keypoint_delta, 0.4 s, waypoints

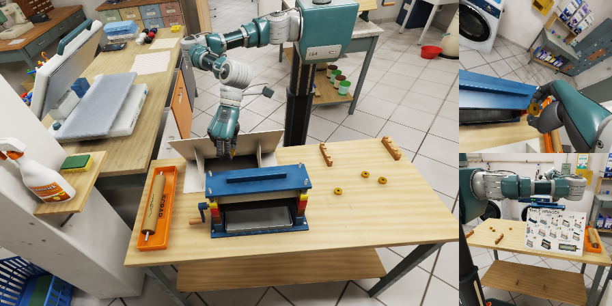R -47 502 506, -1 100 -2, -42 -2 -91, 23, tips 15 29 124, 23 66 125, 6 67 125, -10 42 58, -22 41 53. Base. Camera 1630, -7 71 70, 100 10 0

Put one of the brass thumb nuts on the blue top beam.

R424514467494500485505501512t501507498i499496499m500498500r500500500l500500500 B500500500
